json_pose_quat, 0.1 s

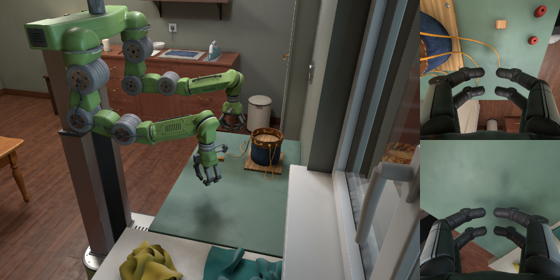R 494 -175 893, 1 1 -100, 71 -71 0, 11, tips 19 -14 131, 18 13 130, -18 14 130, -18 -14 130. L 514 220 925, 1 0 -100, -100 3 -1, 17, tips 18 17 131, 18 -16 130, -18 -16 130, -18 16 130. Base. Camera 755 -1139 1638, -22 84 -49, 97 25 0
{"right": {"position": [0.494, -0.175, 0.893], "rotation": [0.002, -0.923, -0.384, -0.006], "gripper": 0.011, "thumb": [0.019, -0.014, 0.131], "index": [0.018, 0.013, 0.130], "middle": [-0.018, 0.014, 0.130], "ring": [-0.018, -0.014, 0.130]}, "left": {"position": [0.514, 0.220, 0.925], "rotation": [0.004, -0.696, 0.718, -0.001], "gripper": 0.017, "thumb": [0.018, 0.017, 0.131], "index": [0.018, -0.016, 0.130], "middle": [-0.018, -0.016, 0.130], "ring": [-0.018, 0.016, 0.130]}, "base": [0.000, 0.000, 0.000]}

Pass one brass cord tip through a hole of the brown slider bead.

{"right": {"position": [0.499, -0.171, 0.891], "rotation": [0.001, -0.923, -0.384, -0.002], "gripper": 0.012, "thumb": [0.019, -0.015, 0.131], "index": [0.018, 0.013, 0.131], "middle": [-0.018, 0.013, 0.131], "ring": [-0.018, -0.013, 0.131]}, "left": {"position": [0.519, 0.224, 0.922], "rotation": [0.001, -0.696, 0.718, -0.001], "thumb": [0.018, 0.016, 0.131], "index": [0.018, -0.016, 0.131], "ring": [-0.018, 0.017, 0.130]}, "base": [-0.001, 0.000, -0.003]}
